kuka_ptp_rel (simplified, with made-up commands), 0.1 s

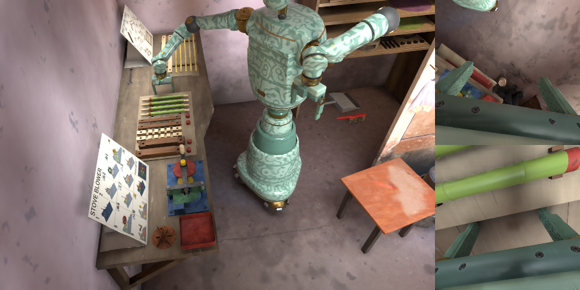R joints 77 61 -110 61 -97 63 -78, 451 -539 818, 0 -1 -100, 86 -51 0, 100. L joints 17 139 -8 120 162 -88 40, 313 398 1224, 0 0 -100, 1 100 1, 110. Torso joints 376. Base. Camera 1105 950 2020, -39 -56 -73, -79 61 -4

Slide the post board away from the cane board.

R: PTP_REL {A1 0.19, A2 -0.46, A3 -0.07, A4 0.32, A5 -0.42, A6 0.11, A7 0.90}
L: PTP_REL {A1 -0.06, A2 -0.05, A3 -0.02, A4 -0.07, A5 -0.03, A6 0.00, A7 -0.04}
